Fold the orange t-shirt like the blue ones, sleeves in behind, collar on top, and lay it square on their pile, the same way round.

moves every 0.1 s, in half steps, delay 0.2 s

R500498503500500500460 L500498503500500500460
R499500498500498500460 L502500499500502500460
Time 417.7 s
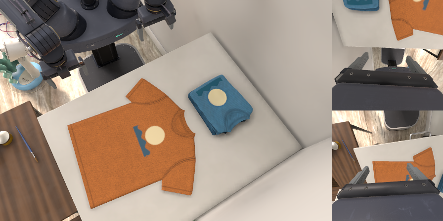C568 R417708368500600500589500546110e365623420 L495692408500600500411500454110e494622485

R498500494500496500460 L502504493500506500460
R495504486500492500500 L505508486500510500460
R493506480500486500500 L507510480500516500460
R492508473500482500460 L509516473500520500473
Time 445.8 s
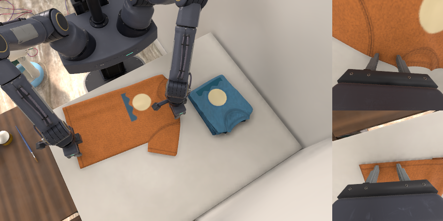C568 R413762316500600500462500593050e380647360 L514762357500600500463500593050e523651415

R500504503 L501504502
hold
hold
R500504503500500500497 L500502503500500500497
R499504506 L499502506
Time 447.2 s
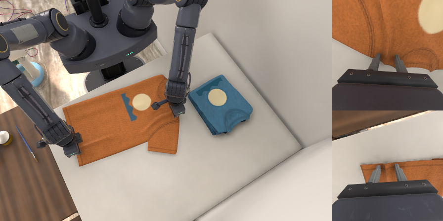C568 R413763317500600499463501593040e380647360 L513763358500600500463500593041e523651415

R497504510502500499497
R498504507500500500497 L499502506500500500497
R498504507500500500497 L498502507
R496504508501500502497 L499502508500498500497
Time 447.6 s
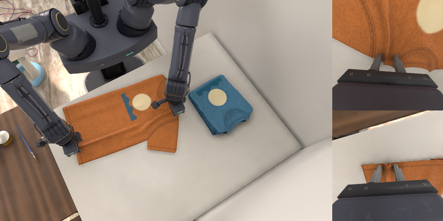C568 R412763318500600500463500593034e380646360 L513763359500600500463500593035e523651416

R496504508501500502497
R496504508500500500497 L499504506500500500497
R497504510500500500497 L498502507
R497504510500500500497 L498502507502500499497
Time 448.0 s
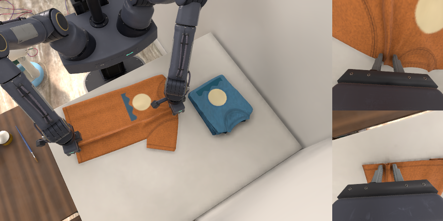C568 R412763319500600500463500593028e380646360 L513763360500600500462500593029e523650416

R496504508502500499497 L499504508
R496504508502500499497 L499502508500500500497
R496504508501500502497 L497502510
R496504508501500502497 L498504507500500500497
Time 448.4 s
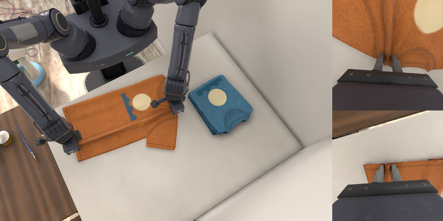C568 R412763320500600499463501593022e379646361 L513763361500600500462500593023e523650416

R498504507500500500497 L498502507
R498504507500500500497 L499502506500500500497
R498504507500500500497
R499504506500500500497 L500502503500500500497
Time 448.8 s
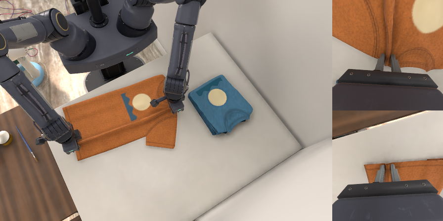C568 R411763320500600499463501593017e379645361 L512763362500600500462500593017e523650417

R498504504503500500497
R500504503503500500497 L500504503500500500497
R500504503500500500497
L500502503500500500497
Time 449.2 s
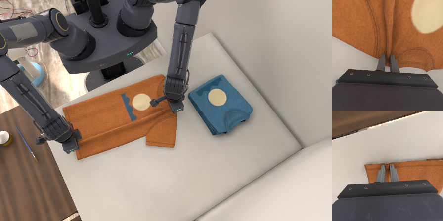C568 R411763321500600500462500593012e379645361 L512763362500600500462500593012e523649417

R498504504500500500497
hold
hold
hold
